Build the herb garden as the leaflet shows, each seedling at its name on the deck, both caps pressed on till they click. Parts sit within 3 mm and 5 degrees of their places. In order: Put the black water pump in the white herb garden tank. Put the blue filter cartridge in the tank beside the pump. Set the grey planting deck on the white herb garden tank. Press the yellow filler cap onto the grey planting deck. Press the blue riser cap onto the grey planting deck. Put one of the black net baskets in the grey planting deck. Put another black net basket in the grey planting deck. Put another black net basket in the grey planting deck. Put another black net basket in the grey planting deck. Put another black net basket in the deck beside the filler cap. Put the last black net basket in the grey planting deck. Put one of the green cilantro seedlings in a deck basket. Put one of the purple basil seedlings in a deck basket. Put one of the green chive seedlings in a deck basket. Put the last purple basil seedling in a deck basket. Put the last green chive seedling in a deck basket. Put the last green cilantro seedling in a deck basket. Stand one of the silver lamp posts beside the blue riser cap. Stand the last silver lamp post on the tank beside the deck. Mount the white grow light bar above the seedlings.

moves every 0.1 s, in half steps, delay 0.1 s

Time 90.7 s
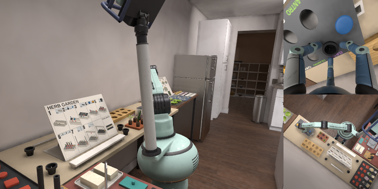C511 R508598666500600501400500509056t500464646i532518646m469517646e511517581

R478432450m498501500
R466430425500498500500i499500500m499501500
R457438408
R452444398498498500500
R452448396
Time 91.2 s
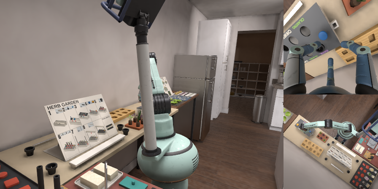C511 R500581648500600502400499509060t500462647i533519647m467519646e506496566

R452452396496498500500
R450454394
R450456394498498500500
R452456396
R450456394498498500500
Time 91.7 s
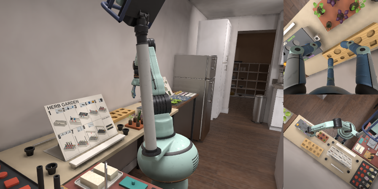C511 R486569619500600502400500507060t500462647i533519647m467519646e502475541

R450458394
R450460394496498500500
R448460390496496500500
R448462392
R450464394
